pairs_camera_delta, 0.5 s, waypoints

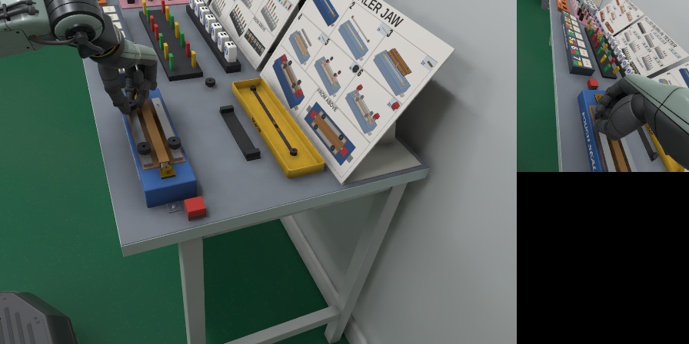R -255 -138 839, -8 73 68, 32 -63 71, 14, tips 20 41 147, 31 74 149, 8 73 149, -13 50 68. Base. Camera 1361, 7 -73 -68

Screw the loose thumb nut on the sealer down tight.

position x=-1 y=-2 z=+1 rotation rx=-2.4 ry=+24.6 rz=+21.9 grip=-14 thumb thumb_x=+1 thumb_y=+16 thumb_z=-6 index index_x=-2 index_y=-8 index_z=-3 middle middle_x=+0 middle_y=-6 middle_z=-3 ring ring_x=+0 ring_y=+2 ring_z=-1 | base forward=+0 left=+0 turn_left=+0.0
